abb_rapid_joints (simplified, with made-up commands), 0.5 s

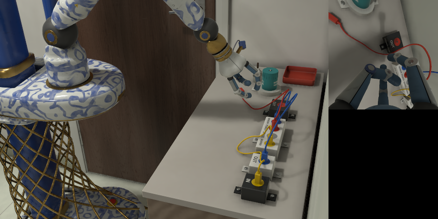R joints 4 40 14 103 -1 5 56, 657 99 94, 53 19 -83, 58 -79 19, 29, tips 0 28 103, 17 10 146, -17 10 147. Torso joints 534. Base. Camera 796 -1103 712, -30 82 -49, 95 31 -6
MoveAbsJ [4.3,39.6,13.9,103.0,-1.3,5.3,56.0], v10, fine, tool0;
g_MoveTo 28.9;
Set_thumb [0.0,28.3,102.5];
Set_index [16.9,9.8,146.4];
Set_middle [-16.8,10.0,146.7];
Set_torso [534.1];
Set_base [0.0,0.0,0.0];

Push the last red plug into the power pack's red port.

MoveAbsJ [11.7,45.9,25.4,91.2,5.4,26.1,59.0], v100, fine, tool0;
g_MoveTo 28.8;
Set_thumb [0.0,28.3,102.3];
Set_index [17.0,9.1,145.7];
Set_middle [-16.7,10.2,146.3];
